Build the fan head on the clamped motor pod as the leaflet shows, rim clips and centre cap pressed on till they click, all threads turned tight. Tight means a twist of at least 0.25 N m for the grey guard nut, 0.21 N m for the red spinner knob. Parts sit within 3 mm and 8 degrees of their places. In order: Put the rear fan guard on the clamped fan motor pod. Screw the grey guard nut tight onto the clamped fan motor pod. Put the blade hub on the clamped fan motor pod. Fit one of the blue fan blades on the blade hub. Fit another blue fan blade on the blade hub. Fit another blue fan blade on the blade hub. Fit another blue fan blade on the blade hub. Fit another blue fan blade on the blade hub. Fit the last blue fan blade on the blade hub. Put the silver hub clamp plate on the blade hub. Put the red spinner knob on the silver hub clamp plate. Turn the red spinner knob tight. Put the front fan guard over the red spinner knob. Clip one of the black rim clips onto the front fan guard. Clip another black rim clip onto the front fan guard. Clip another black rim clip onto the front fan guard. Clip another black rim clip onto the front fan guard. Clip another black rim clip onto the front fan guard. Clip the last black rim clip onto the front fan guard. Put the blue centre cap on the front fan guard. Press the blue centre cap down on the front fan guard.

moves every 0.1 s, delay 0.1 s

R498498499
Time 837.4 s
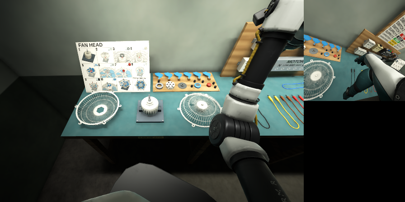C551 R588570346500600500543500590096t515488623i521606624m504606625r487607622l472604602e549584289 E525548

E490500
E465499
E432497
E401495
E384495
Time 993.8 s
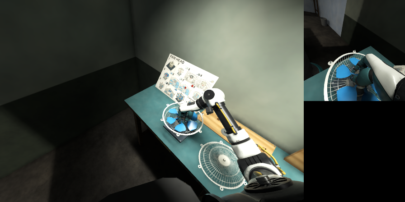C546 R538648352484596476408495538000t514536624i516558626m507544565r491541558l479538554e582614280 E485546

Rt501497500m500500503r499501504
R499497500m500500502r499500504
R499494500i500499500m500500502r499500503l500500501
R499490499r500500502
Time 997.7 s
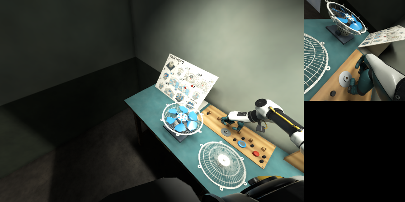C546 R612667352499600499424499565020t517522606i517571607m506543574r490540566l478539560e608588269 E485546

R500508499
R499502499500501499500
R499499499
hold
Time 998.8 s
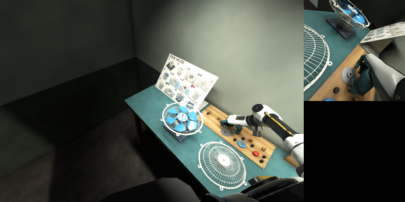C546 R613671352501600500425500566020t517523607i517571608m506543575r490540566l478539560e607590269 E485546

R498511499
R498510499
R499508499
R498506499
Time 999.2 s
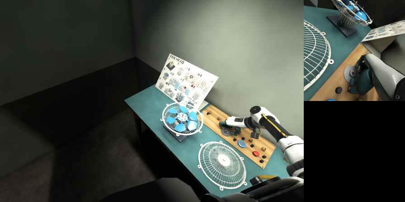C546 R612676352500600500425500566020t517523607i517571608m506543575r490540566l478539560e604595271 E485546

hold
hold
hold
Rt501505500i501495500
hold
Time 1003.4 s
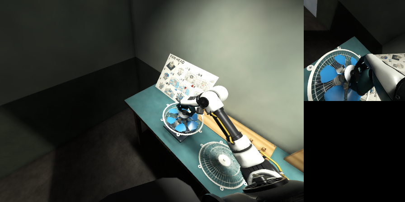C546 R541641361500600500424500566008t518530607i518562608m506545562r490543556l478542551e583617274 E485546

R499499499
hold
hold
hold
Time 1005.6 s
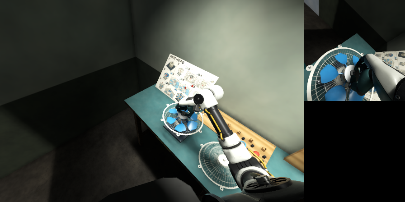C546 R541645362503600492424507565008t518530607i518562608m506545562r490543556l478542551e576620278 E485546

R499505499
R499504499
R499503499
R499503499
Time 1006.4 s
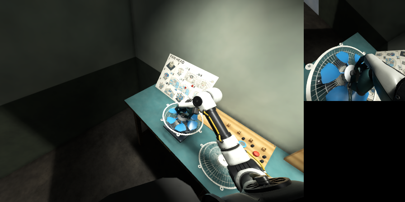C546 R541648361503600492425507565008t518530607i519562608m506545562r490543556l478542551e575621277 E485546

hold
R499500500500501500500
R499500500500503500500
R499500499500504500500
R500500499500503500500
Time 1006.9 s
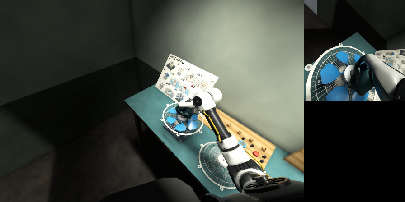C546 R541648362502600492427507568008t517530607i519562608m506545562r490543556l478542551e575621276 E485546

R500500500500502500500
hold
hold
R499500499
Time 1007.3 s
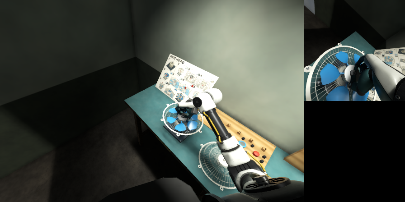C546 R541648362502600492428507569008t517530607i519562608m506545562r490543556l478542551e575621276 E485546

hold
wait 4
Rt500503498i500495498
Rt501500500i500499500
Rt500498500i500502500
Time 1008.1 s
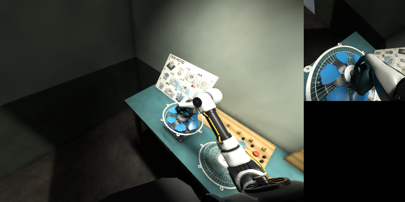C546 R541648362502600492428507569008t517530607i518562608m506545562r490543556l478542551e575621276 E485546

Rt500495501i500505500
Rt499491500i499511500m500499503r500499502l500499501
Rt499492500i499509499m500499506r500497503l500499504
Rt499496499i498505499r500499505l500499503
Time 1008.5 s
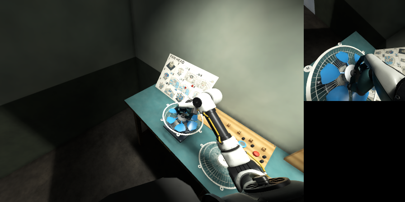C546 R541648361502600492428507569018t517524607i518570608m506545564r490542557l478541552e575621276 E485546

Rm500500506r500499503l501499505
R499496500t500501500i499499500m500500506r500500502l501499504
R499493500t500501500m500499505r500500502l500500503
R499487500r500500502l500500502
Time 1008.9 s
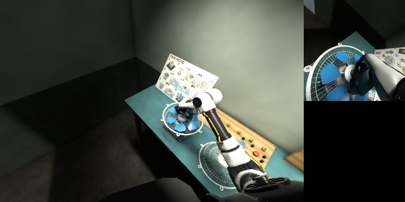C546 R541648362502600492428507569021t517522607i517572608m506544572r490541561l479540557e575621276 E485546

R499481499m500500501r500500502
R499478499r500500502
R499480499r500500502l501500501
R499485500r500500502
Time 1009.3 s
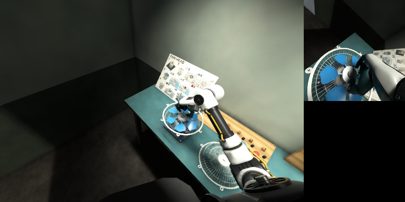C546 R541641361502600492428507569020t516522607i517571608m506544574r490541564l478540559e578618278 E485546

R499492500l500499501
Rr500499501
hold
R499498499
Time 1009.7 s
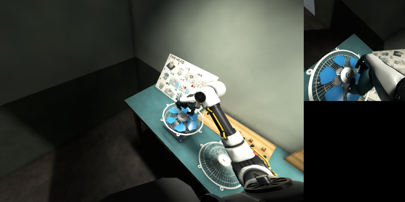C546 R541638361502600492428507569020t516522607i517571608m506544574r490540566l478539560e578618279 E485546

hold
Rt501498504i500504506m500500504
Rt501489513i501514515m499505523
Rt502477517i503526516m499528544
Rt498470512i504528509m499552544
Rt499478504i505515502m500555526
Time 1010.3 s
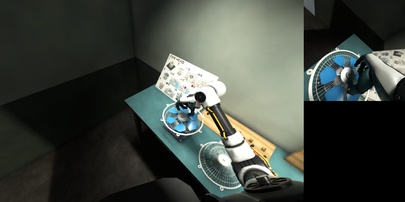C546 R541638361502600492428507569054t518506623i518593625m504557610r490540566l478539560e578618279 E485546

Rt498489499i505506500m502537507
Rt499496499i503503500m501516500
hold
hold
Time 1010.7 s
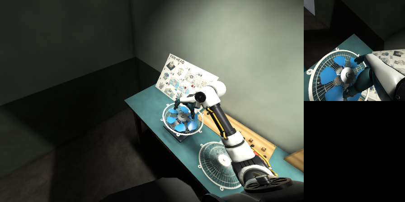C546 R541638361502600492428507569096t516489623i523606624m506605625r490540566l478539560e578618279 E485546

R502489499499505500500t500510501i500495501m500494500
R508478499496511499500t500511501i500487501m500488500
R520469500493521498500t500514501m500488500
R530467500490528497500t500512500m500488500
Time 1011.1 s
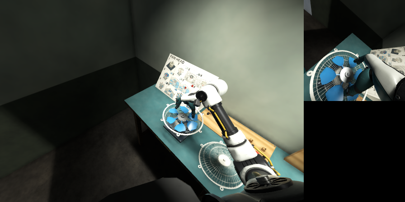C546 R543633361502599488435510576083t515498624i523595627m506597625r490540566l478539560e582614281 E485546

R530472499491526497500t499512500i501493499m500488500
R521480498493519498500t500512500i500490500m500488500
R510489499496510499500t500512500i500489500m500488500
Rt500510500i500489500m500488500
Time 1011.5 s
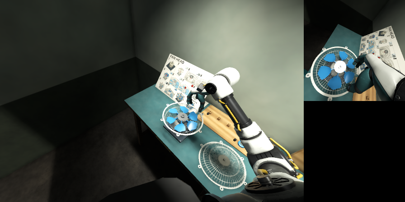C546 R554623361499597477463521591056t515512625i524584626m506582625r490540566l478539560e589606283 E485546

R499498500t500508500i500489500m500495500
Rt500502500i500495500m501495500
Rt500502500i500495500
Rt500502499i500498499m500497499l501500499 B500500499
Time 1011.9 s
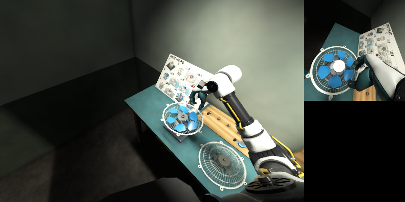C546 R554623361499597476464522591037t515521625i524574626m506573625r490540566l478539560e590606283 E485546

R499499499t500502500i500498500m500499500l501500500 B497501490
B491503474
B485506457
B481507447
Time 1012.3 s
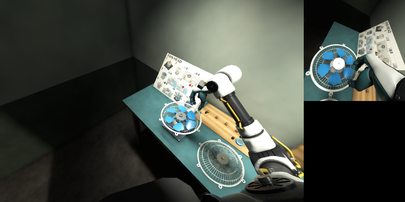C547 R554623360499597476464522591034t515523624i524571626m507572625r490540566l479539560e591606278 E485546

B481507447
B485505458
B492503476
hold
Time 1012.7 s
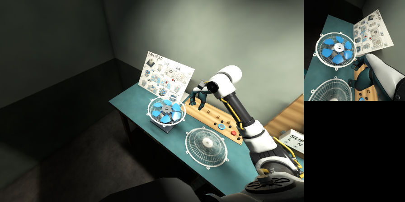C546 R554622361499597477464521591034t515523625i523571626m507572625r490540566l479539560e589606284 E485546

hold
hold
hold
hold
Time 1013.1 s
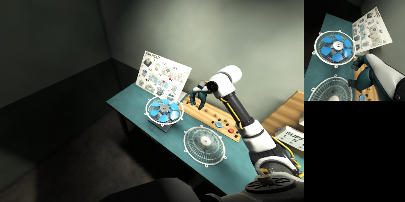C546 R554623360499597476464522591034t515523625i523571626m507572625r490540566l479539560e590606282 E485546

hold
hold
hold
hold
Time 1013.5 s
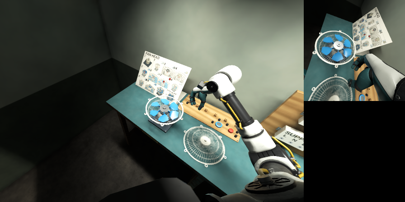C546 R554623361499597476464522591034t515523625i523571626m507572625r490540566l479539560e589606283 E485546

hold
R502495499501505499500
R508494499502511498500
R524506499503519496500
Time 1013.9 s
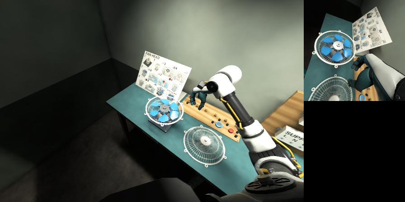C546 R555622360499597477468521592034t515523625i523571626m507572625r490540566l479539560e591605282 E485546

R540521499503526494500
R549530498503527493500
R551532498503525494500
R551533498503523494500
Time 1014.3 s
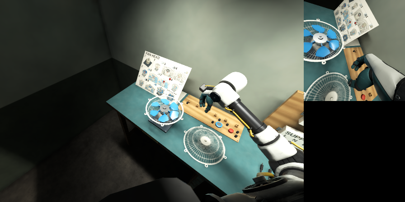C546 R572631360499598481503519598034t515523625i524571626m507572625r490540566l479539560e603596271 E485546

R551532497503522494500
R551532495503522495500
R552531493504521495500
R552531491505521496500
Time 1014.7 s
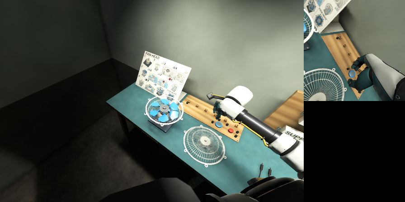C546 R593645359500599485535514593033t515523625i524571626m507572625r490540566l479539560e609589265 E485546

R552530490506521497500
R550530488507521498500
R543529487508520499500
R529525489507516499500
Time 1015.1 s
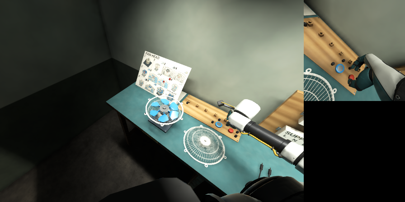C546 R614658355501600493560505579033t515523625i524571626m507572625r490540566l479539560e610588259 E485546

R515519494505510499500
R504511498503505500500
R501505499502502500500
hold
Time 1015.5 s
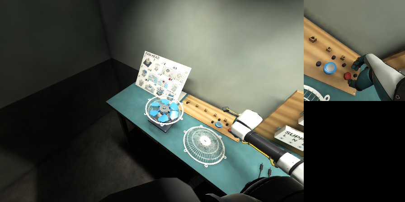C546 R620666353500600500570500571033t515523625i524571626m507572625r490540566l479539560e607595257 E485546

hold
hold
hold
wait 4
R498505500500501500500
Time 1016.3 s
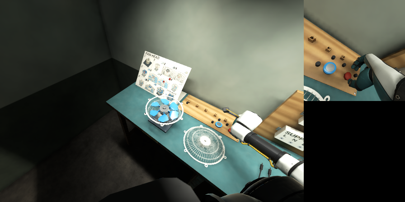C546 R621666353500600500571500571033t515523625i524571626m507572625r490540566l479539560e607595257 E485546

R498511500499501500500
R498515500
R499513500
R499510499
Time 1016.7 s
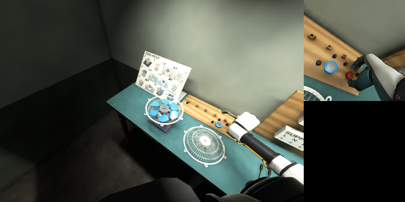C546 R620671353500600499571501570033t515523625i524571626m507572625r490540566l479539560e602603257 E485546

R498507499
R499503500
hold
hold
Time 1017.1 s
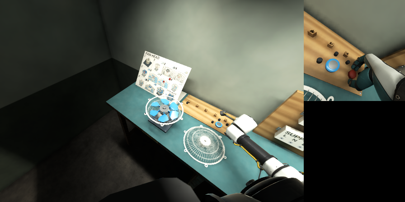C546 R620674353500600499571500570033t515523625i524571626m507572625r490540566l479539560e600605257 E485546

hold
Rt500505500i500494500m500495500
hold
Rt500505500i500494500m500495500
Rt500505500i500494500m500495500
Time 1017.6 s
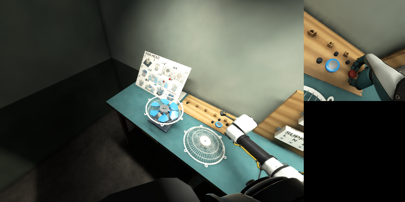C546 R620674353500600499571500570025t515527625i524566626m507567625r490540566l479539560e600605257 E485546

Rt500500499i500499500m500495500
Rt500502499i500497499m500499499
Rt500508498i499495499m500498499l500501499
Rt501515497i499493498m500496498r500500497l500500497
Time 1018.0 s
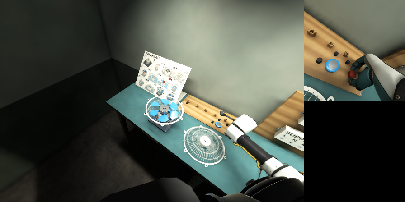C546 R620674353500600499571500570022t515527624i524564626m507565625r490540566l479539559e600605257 E485546

Rt501517496i499492498m499494498
Rr500500497l501500497
Ri499491497m499493497r500500497l501501497
Rt502515496r500500497
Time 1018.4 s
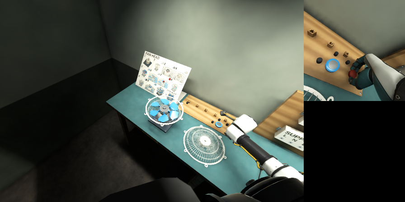C546 R620674353500600499571500570021t515529624i524564626m506565625r490540562l479539556e600605257 E485546

Rr500500497l500500498
Rr500500497l500500498
hold
R498496500
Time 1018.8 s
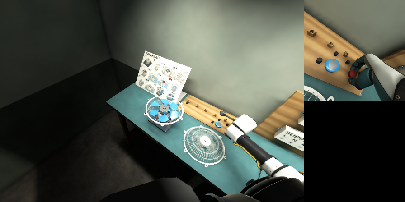C546 R620674353500600499571500570020t515528624i524563625m506564625r491540558l479540553e600605257 E485546

R497486501499499499500r500501499l500501498
R493474503498496499500
R478467511495488498500
R462465519493480499500r499501499l500501499
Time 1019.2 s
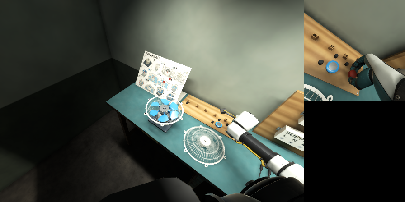C546 R617666355502600496566502575020t515528624i524563625m506564625r491540557l479541551e604599258 E485546

R450466523493476500500
R446468523494475501500
R443472522496475503500r500502499
R442473521498475504500
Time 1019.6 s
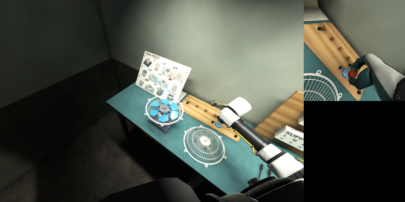C546 R596653364503599489536509593020t515528624i524563625m506564625r490542556l478541551e599605266 E485546

R442474518499474504500
R440475516500472504500
R439477514500471504500
R439479513500470504500
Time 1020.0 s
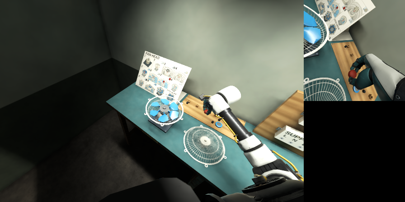C546 R572644371502599489498511599020t515528624i524563625m506564625r490543556l478541551e587613275 E485546

R438480511501468504500
R437482510501466504500
R436486507502464504500
R435488506502461504500
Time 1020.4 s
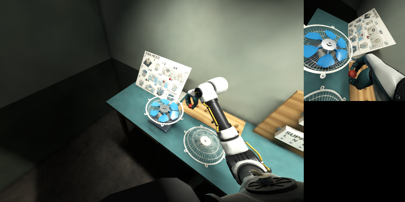C546 R547637375501600491453508588020t515528624i524563625m506564625r490543556l478541551e570618287 E485546

R436492504503459504500
R439495502504458503500
R447500500504458503500
R457502500503461502500
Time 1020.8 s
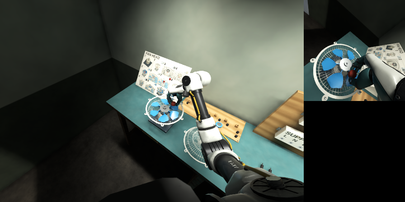C546 R522636377501600497412502547020t515528624i524563625m506564625r490543556l478541551e551618297 E485546

R474505499502472502500
R487506499501483501500i498491498m501494499
R497505498501491500500
R499501498501496500500
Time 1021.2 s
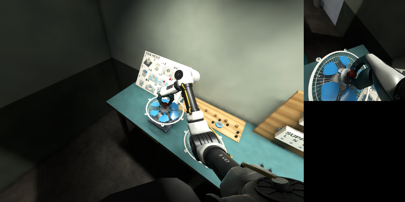C546 R515638377500600499402500519021t515528624i524564626m507565626r490543556l478541551e544615302 E485546

hold
hold
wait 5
R499499499501500500500
R500500498502500501500
